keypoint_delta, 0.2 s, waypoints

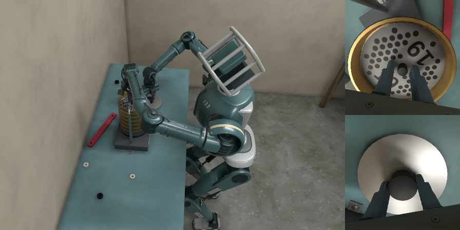R -73 1326 1335, 0 100 0, 80 0 60, 43. L -147 1112 1096, 0 100 0, -72 0 69, 26. Base. Camera 1353, 4 74 67, 100 -5 0

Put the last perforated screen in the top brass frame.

R502483497507500505491500494 L500485499490500510510500490 B500500500
